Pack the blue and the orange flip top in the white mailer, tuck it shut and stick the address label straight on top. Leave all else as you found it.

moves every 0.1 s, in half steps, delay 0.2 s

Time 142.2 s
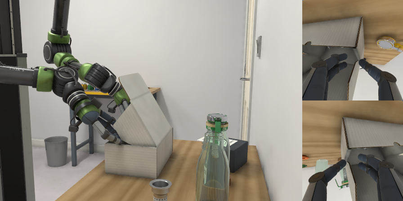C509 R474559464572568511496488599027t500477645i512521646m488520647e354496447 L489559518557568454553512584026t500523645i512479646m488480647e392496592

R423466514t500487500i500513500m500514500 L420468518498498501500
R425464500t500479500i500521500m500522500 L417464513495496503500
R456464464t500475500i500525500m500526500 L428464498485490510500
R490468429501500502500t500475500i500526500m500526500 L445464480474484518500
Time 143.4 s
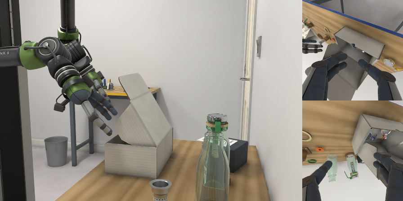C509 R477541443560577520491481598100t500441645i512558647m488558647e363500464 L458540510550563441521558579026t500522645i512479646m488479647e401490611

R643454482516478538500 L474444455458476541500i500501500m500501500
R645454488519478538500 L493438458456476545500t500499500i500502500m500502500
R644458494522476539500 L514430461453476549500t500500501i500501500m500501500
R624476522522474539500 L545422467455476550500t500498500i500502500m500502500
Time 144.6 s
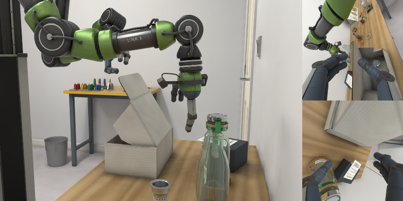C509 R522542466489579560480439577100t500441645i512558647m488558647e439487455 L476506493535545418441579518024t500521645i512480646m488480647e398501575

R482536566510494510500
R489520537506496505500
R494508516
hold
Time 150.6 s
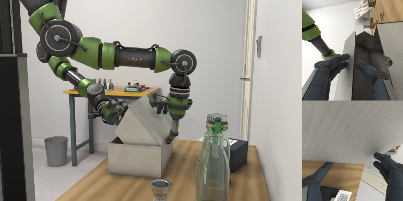C509 R512556489476572565483431570097t500444647i512558647m488558647e438488461 L476548493549484414522597495013t500511643i512482646m488480648e386496588

Rt500502500 Lt500507502
Rt500501500 L498498497t500501501
Rt500500499 L495504496501498509500m500502499
Rt500499500 L491512497502494518500m500504500
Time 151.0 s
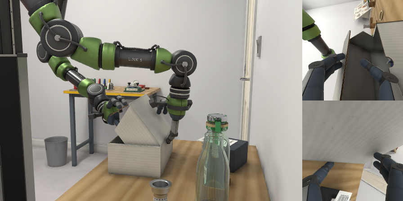C509 R512556489476571566483430570096t500445646i512558647m488558647e438488461 L476548493549484414522597495039t500527645i512473647m488468645e386496588

R496500501501500502500t500499500 L485518496506492527500i500501500m500505500
Rt500498500 L481524496507490532500m500507501
L482522495509486535500m500509500
Rt500498500 L487516495510480536500m500510500
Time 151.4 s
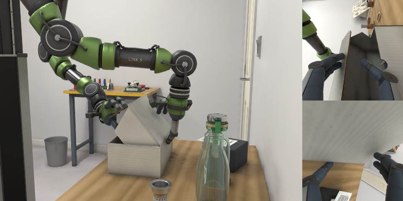C509 R512556489476571566483430569098t500443646i512558647m488558647e438488461 L474551493554493416508600498040t500527645i512474647m488467646e387495591

L494506495512476535500m500511500
Rt500498499 L498502497514474534500m500511499
L499500496515476536500m500512499
L499500496515476536500
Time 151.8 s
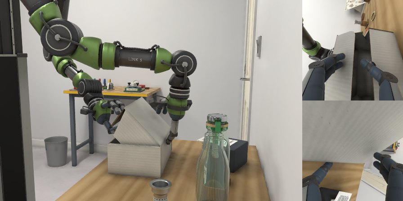C509 R512556489476571566483430569099t500442646i512558647m488558647e438487461 L473553492564511424487599503038t500527645i512474647m488471647e391494596

L498500497517478535500m500510498
Rt500499500 L496500498517480535500
L496502498518482536500m500505499
Rt500499500 L495502496518484536500m500502500
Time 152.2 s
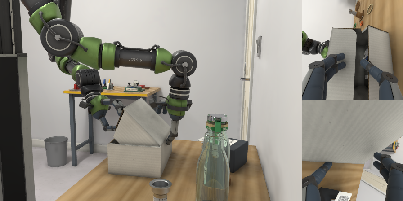C509 R512557489475571566483430569100t500441645i512558647m488558647e438487461 L473553492570532436465593509034t500527645i512474647m488479646e395496596

Rt500499500 L495502496519486535500m500500501
L493502497519488535500m500498501
L493500497516490530500m500497501
L495500496509494520500m500496501
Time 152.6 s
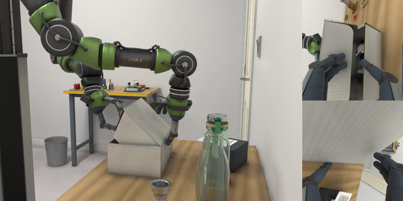C509 R512557489475571566483430569101t500440645i512558647m488558647e438487461 L472554493566553447445582515033t500527645i512474647m488480646e398498591

Lm500496501
Lm500495501
Lm500495501
Lm500495501
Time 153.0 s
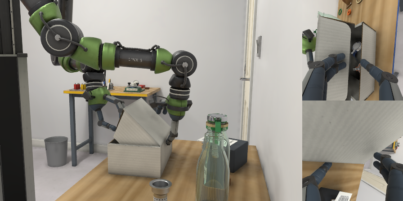C509 R512557489475571566483430569101t500440645i512558647m488558647e438488461 L472554492563561451438577516034t500527645i512474647m488478646e400499588

R497500499t500500501 Lm500494501
Rt500501501
Lm500495501
Rt500501500 Lm500495501
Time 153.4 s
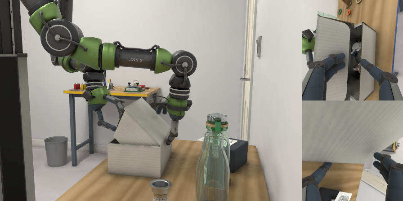C509 R512557489475571566483430569101t500440646i512558647m488558647e438488461 L472554493563561451438577516036t500527645i512474647m488475646e400499588

hold
R496502505501496497500 L501496497500496500500
R499506513499492491500 L501490497500492500500
R499508516497490488500 L502490496500490500500
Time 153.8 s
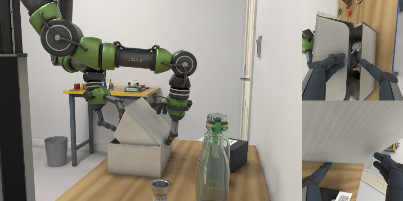C509 R512557489475571566483430569100t500440646i512558647m488558647e438488461 L472554492563561452438577516036t500527645i512474647m488474646e400499588

R496508512495494486500 Lm500497501
R493508505497498488500t500501500 L497502499
R491508501498500489500 L496508501m500498502
R491510501498500489500 L493514500
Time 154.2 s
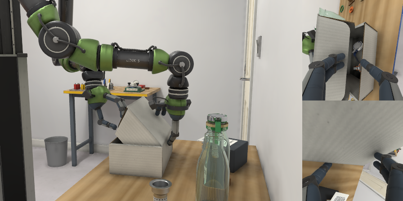C509 R512558491478574563474433570101t500441646i512560646m488558647e435489462 L472553492565561455437577513036t500527645i512474647m488473646e401499588

R491510501498500489500i500496501 L493516500
R491510501497500488500 L493516500m500496501
R491510501497500488500i500494501 L494516502
R492510503497500488500t500499500i500493501 L494516502
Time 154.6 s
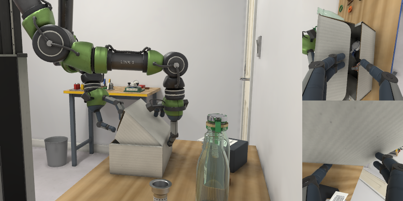C509 R511559491483576563471435570101t500441646i512562646m488558647e430492462 L471556492565561455437577513036t500527645i512474647m488475647e401499588

R491512501497500488500 L493516500
R492510503495500489500i500491502 L493516500m500495500
R491512501495500489500 L493516500
R492512503495500489500i500490502 L496512501
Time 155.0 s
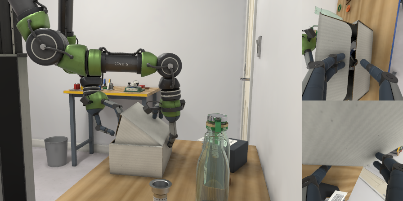C509 R511561491488577562467438571102t500441646i512562646m488558647e426494462 L470559493565561455437577513036t500527645i512474647m488475647e401499589

R492512503496500491500t500503500i500494501m500498500 L496506501
R492512503496500491500t500507501i500492502m500495501 L496498501
R491512501497500488500t500509501i500490502m500493501 L496494501m500494501
R489514502494500485500t500507501m500495501 L494490502
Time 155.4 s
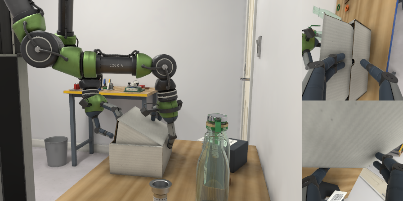C509 R510562491492579561463441572099t500442646i512562646m488556647e423495462 L469561493565561455437577513036t500527645i512474647m488475646e401499589

R488518503494500485500t500503500i500491501m500499500 L492486503
R488520503494500485500t500501500i500492501 L488484503
R489520502496500483500t500499500i500493501m500502499 L485482503
R489520502496500483500m500502499 L485480503
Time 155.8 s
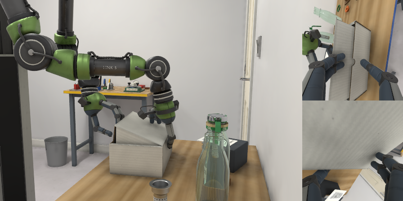C509 R509564492499580559458446573094t500446646i512562646m488553648e417498462 L468558493565561455437577513037t500527645i512474647m488472647e401498591

R491518501494500485500t500498499i500494501m500502499 L485478503m500499500
R494514502494500485500 L483478504m500503500
R496512501495500486500i500494501 L483478504m500504499
R496510501t500498500i500496501m500503500 L485480503
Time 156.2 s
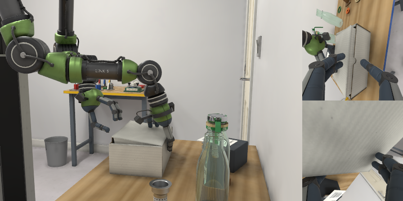C509 R509567492507581558453452574097t500444645i512561646m488555647e412499462 L465555494565561455437577513038t500527645i512474647m488470647e401498593

R497508499498500494500 L487482502
R499498498t500498500i500497501m500503500 L488486501m500501500
R501484497498500497500i500496501 L491488501
R505460497t500499500 L491492501
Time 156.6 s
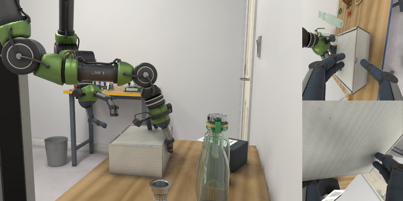C509 R509568492510581557451454574100t500442645i512561646m488557647e410500462 L463552494565561455437577513037t500527645i512474647m488473646e401497595

R512432497t500501500i500497501m500499500 L493494500t500499500i500501500
R517416486502504506500t500510500i500491500m500491500 L504496499t500495500i500505500m500505500
R519414468506512515500t500513500i500488500m500488500 L523496501
R514432439511522531500t500512500i500489500m500488500 L553496503500502500500t500495500i500505500m500505500
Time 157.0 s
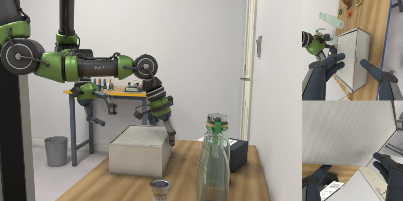C509 R511557491511582557452455575094t500444645i512555647m488556647e411500462 L462550494565561455437577513034t500526645i512475647m488474646e401497595

R511452413514532546500t500512500i500488500m500488500 L585494504t500497499m500502499
R506470396517536556500t500512500i500488500m500488500 L611494506499508498500t500491497i500507498m500506498
R506476392516538559500t500512500i500488500m500488500 L625492509499516498500t500497499i500502499m500502499
R503480408512532553500t500512500i500488500m500488500 L630496513496526498500t500494498i500505498m500505499
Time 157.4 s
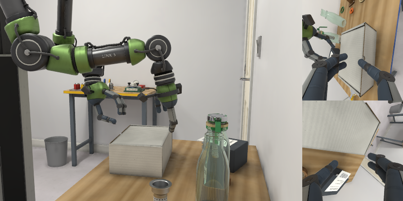C509 R513548477501578562479439577063t500460645i512540647m488540647e422496458 L476550495564561453437577514022t500519644i512481646m488480646e398499587

R501484434508522540500t500512500i500488500m500488500 L632496516495534496500t500504502i500497501m500499502
R498490462504512524500t500512500i500488500m500488500 L632498516493538493500
Rt500512500i500488500m500488500 L632496519490538490500
R498498497499502503500t500503499i500498499m500497499 L632498519488538489500m500499500
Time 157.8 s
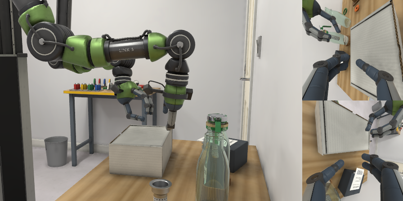C509 R514545464491573568509433573035t500475645i512526647m488526647e434489452 L500549497554558440442578524021t500519645i512481646m488481647e406502571

Rt500510497i500492498m500492498 L632500519488536489500
Rt500501500i500498500m500498500 L628508517489534488500
Rt500509497i500492498m500492498 L621518514489528488500
Rt500499502i500499501m500498501 L598524508493518490500
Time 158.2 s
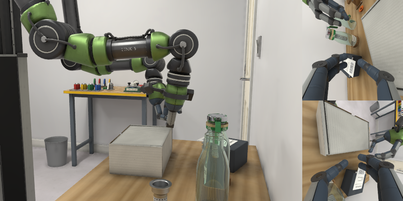C509 R513545463491573568510433573017t500484644i512518646m488518646e435489451 L525550500542550424454584529023t500521646i512480646m488480647e427502562

Rt500504499i500497499m500497499 L567526505497508495500
Rt500510496i500491497m500492497 L533520502
Rt500502500i500498500m500498500
Rt500495503i500502502m500502502
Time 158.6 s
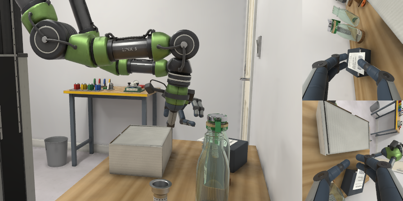C509 R514545463490573568510433574008t500488643i512514645m488514645e435489452 L539554501537545419460587530023t500521646i512480646m488480647e442499560

hold
Rm500503501
Rt500498500
hold
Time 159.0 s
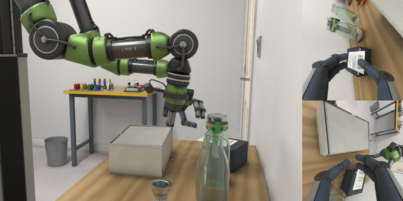C509 R513545463490573568510433573014t500484646i512515647m488515646e435489452 L539555501537545419460587530023t500521646i512480646m488480647e442499560

L500500500
L500506500
L500518500
L503536498
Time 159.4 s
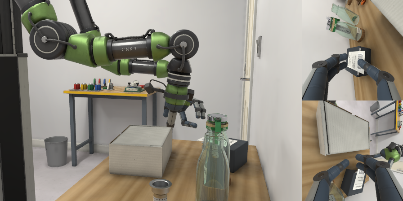C509 R514545463490573568510433573015t500483645i512515647m488516646e435489452 L540555501537545419460586530023t500521646i512480646m488480647e443498560

L505550497500502500500
L512556492
L516552491
L521534485
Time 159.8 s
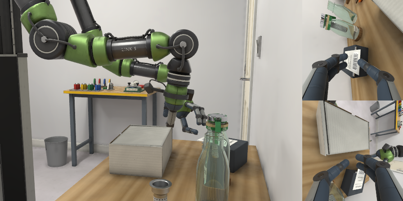C509 R514545463491573568510433573015t500483645i512515647m488516646e435489452 L541563500537545419460587530023t500521646i512480646m488480647e447497559

L520516484
L517504486
L510502490
hold
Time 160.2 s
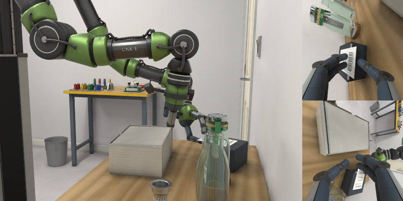C509 R514545463491573568510433574015t500483645i512515647m488516646e435489452 L545568498536545419460587530023t500521646i512480646m488480647e454494556

hold
hold
Lt500495500i500505500m500505500
L500496500
Lt500495500i500505500m500505500
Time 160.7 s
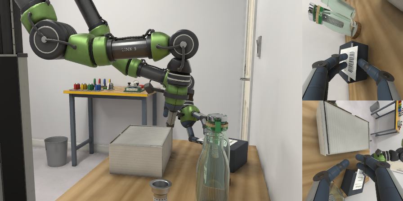C509 R514545463490573568510433573015t500483645i512515647m488516646e435489452 L546568497537545419460586530022t500520646i512481647m488481647e455493556

Lt500495500i500505500m500505500
Lt500495500i500505500m500505500
Lt500495500i500505500m500505500
Lt500495500i500505500m500505500
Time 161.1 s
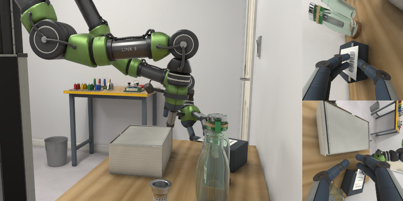C509 R514545463490573568510433573015t500483645i512515647m488516646e435489452 L546568497537545419460586530009t500513646i512487647m488487647e455493556

Lt500495500i500505500m500505500
Lt500495500i500505500m500501500
Lt500499499i500501500m500502499
Lt500496498i500502499m500505498
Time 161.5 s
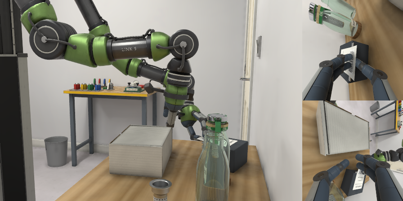C509 R514545463491573568510433573015t500483645i512515647m488516646e435489452 L546568497537545419460587530000t500508646i512493647m488490647e455493556

L497498499t500494496i500504497m500508496
Lt500492496i500505497m500509496
L497496499
L497494499
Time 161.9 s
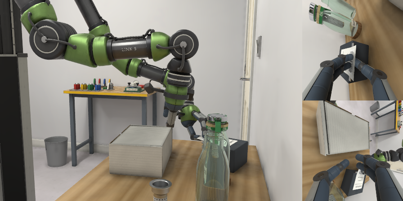C509 R514545463490573568510433573015t500483645i512515647m488516646e435489452 L546568497537545419460587530000t500507645i512493646m488491647e455493556

L497494499
L497492499i500505498m500508497
hold
hold
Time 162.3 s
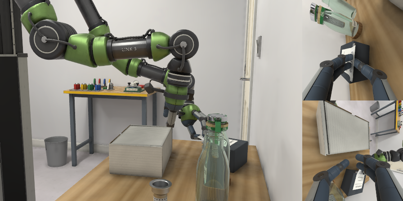C509 R514545463490573568510433573015t500483645i512515647m488516646e435489452 L546567497537545419460587530000t500507644i512493646m488492646e455493556

L497492502
L497482502
L495464503
L495448503
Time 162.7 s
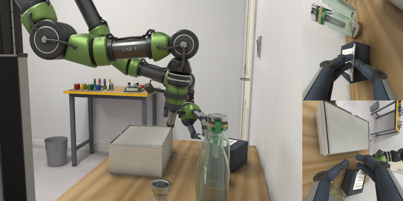C509 R514545463490573568510433573015t500483645i512515647m488516646e435489452 L546566497537545419460587530000t500507644i512493646m488492646e454494556

L493430505
L493426505
L492438503
L497456502
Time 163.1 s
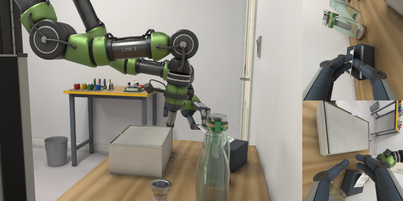C509 R514545463490573568510433573015t500483645i512515647m488516646e435489452 L545555497537546419460586531000t500506644i512493646m488493646e449496557

hold
L498490501
hold
hold
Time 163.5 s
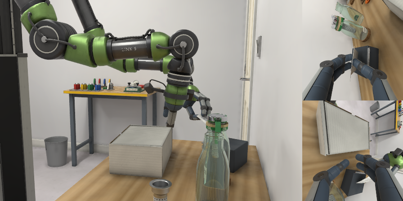C509 R514545463490573568510433573015t500483645i512515647m488516646e435489452 L545550498537546419460586530000t500506644i512493646m488493646e448496558

L494498499
L481492496499498498500
L461486493501494497500
L422476488501482494500
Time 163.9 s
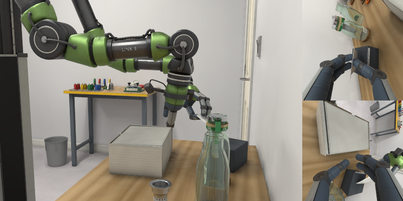C509 R514545463490573568510433573015t500483645i512515647m488516646e435489452 L544549497537545419460587530000t500506644i512493646m488493646e447497558

L385466484500468490500
L357458482497458488500
L345454483494454485500
L343460484490456482500
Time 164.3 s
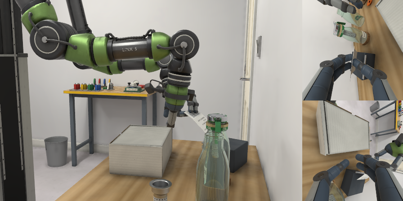C509 R514545463490573568510433573015t500483645i512515647m488516646e435489452 L527544495552544427460588524000t500506644i512493646m488493646e424502562

R499500503 L346472484488460482500
R497500509 L358496483488472486500
R493500522 L373520485492484491500
R484502540500498500500 L414544491497494502500
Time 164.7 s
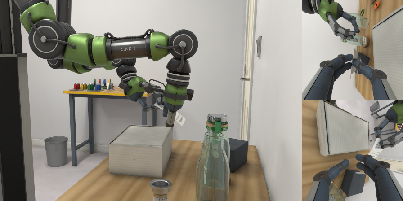C509 R513545464491573568510433573015t500483645i512515647m488516646e435489452 L500539492573534441465593509000t500506644i512493646m488493646e399501579

R477504559 L452558497500498514500
R472504575 L472558502506500530500
R469506582500498500500 L475548503509500542500t500495498i500506497
R469514579 L478536503511500551500
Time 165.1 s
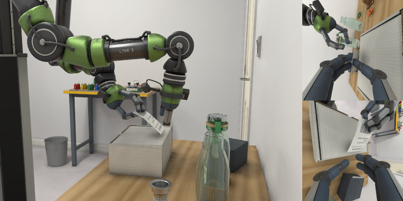C509 R510545473490573568509433574015t500483645i512515647m488516646e431491455 L488548491573539443458590508000t500506644i512493646m488493646e398499585

R471522568 L485530503510500556500
R477530552 L496524501510502556500
R483534536 L503520498510502554500
R489528522 L505514497509502542500
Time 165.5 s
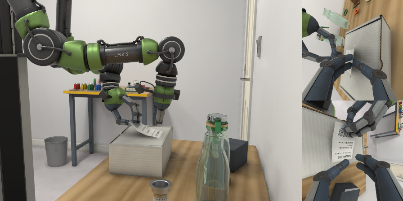C509 R505549486489573567509433574015t500483645i512515647m488516646e426494460 L485555492555564446431571513000t500506644i512494646m488493646e402501577

R492520513 L503510498507500532500
hold
R497502502
hold
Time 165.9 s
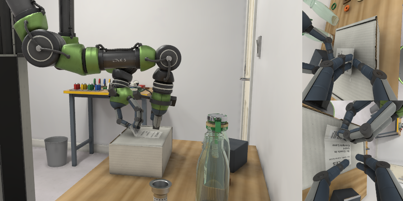C509 R504554489489573568509433574015t500483645i512515647m488516646e425495461 L486558491540576449417554516000t500506644i512493646m488493646e410503570

hold
hold
hold
hold
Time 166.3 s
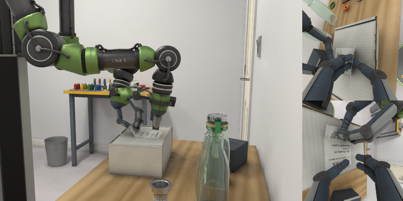C509 R504553489489573568509433574015t500483645i512515647m488516646e425495461 L485558491540577449417553516000t500506644i512494646m488493646e410503570

hold
hold
hold
R499510498
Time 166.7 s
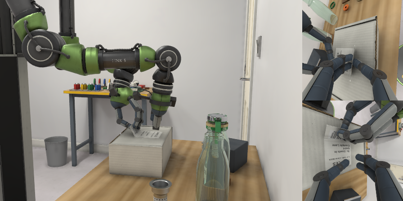C509 R504553489489573568509433574015t500483645i512515647m488516646e425495461 L486558491540577450417553516000t500506644i512493646m488493646e410503570

R499522498
R500528500
R498528501
R498528501
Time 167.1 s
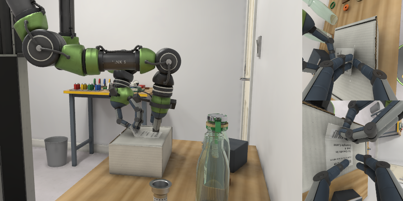C509 R504557489489573568509433574015t500483645i512515647m488516646e426494461 L486558491540577450417553516000t500506644i512493646m488493646e410503570

R497526499
R496520501t500496502
Rt500491503 Lt500496498i500505498m500504498
Rt500488505 Lt500499499i500502499m500501499
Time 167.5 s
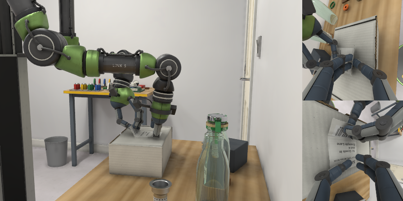C509 R504560488489573568509433574007t500492642i512515647m488516646e426494461 L485558491540577450417553516000t500507644i512494646m488493646e410503570

Rt500486505 Lt500501500i500499500m500499500
Rt500484506 Lt500502500i500498500m500498500
Rt500482506 Lt500503500i500496500m500496500
Rt500480507 Lt500504500i500495500m500495500
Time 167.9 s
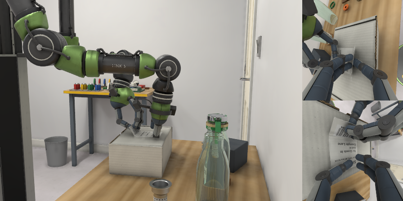C509 R504560488490573567509433574007t500492642i512515647m488516646e426494461 L485558491540577450417553516000t500508645i512493646m488492646e410503570

Rt500479507 Lt500511500i500491501m500491501
Rt500477507 Lt500511500i500492501m500492501
Rt500476506 Lt500510500i500493501
Rt500475506 Lt500507500m500497500
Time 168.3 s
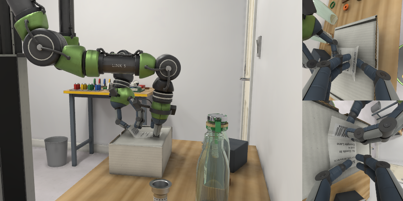C509 R504560489490573567509433574009t500490643i512515647m488516646e426494461 L486558492540577450417553516017t500518645i512485646m488484647e410503569

Rt500474506
Rt500473506
Rt500472506 L493496500t500501500
Rt500472506
